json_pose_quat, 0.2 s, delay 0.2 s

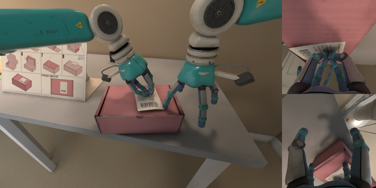R 412 -142 892, 0 -6 -100, -6 100 -6, 126, tips 0 -72 123, 73 0 123, 0 68 125, -73 0 123. L 471 -26 893, 1 -50 -87, 71 62 -34, 4, tips 0 8 123, 8 0 123, 0 -9 123, -10 0 124. Base. Head 0 36. Camera 162 -1 1108, 81 -1 -59, -1 -100 0
{"right": {"position": [0.412, -0.142, 0.892], "rotation": [0.002, -0.028, 0.999, -0.030], "gripper": 0.126, "thumb": [0.000, -0.072, 0.123], "index": [0.073, 0.000, 0.123], "middle": [0.000, 0.068, 0.125], "ring": [-0.073, 0.000, 0.123]}, "left": {"position": [0.471, -0.026, 0.893], "rotation": [0.104, 0.367, 0.894, -0.235], "gripper": 0.004, "thumb": [0.000, 0.008, 0.123], "index": [0.008, 0.000, 0.123], "middle": [0.000, -0.009, 0.123], "ring": [-0.010, 0.000, 0.124]}, "base": [0.000, 0.000, 0.000], "head": [-0.008, 0.632]}

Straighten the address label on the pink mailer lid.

{"right": {"position": [0.413, -0.141, 0.891], "rotation": [0.000, -0.026, 0.999, -0.031], "thumb": [0.000, -0.073, 0.123], "middle": [0.000, 0.079, 0.120]}, "left": {"position": [0.472, -0.024, 0.890], "rotation": [0.100, 0.366, 0.896, -0.232], "gripper": 0.016, "thumb": [0.000, 0.021, 0.128], "index": [0.019, 0.000, 0.127], "middle": [0.000, -0.008, 0.123], "ring": [-0.009, 0.000, 0.123]}, "head": [-0.009, 0.631]}
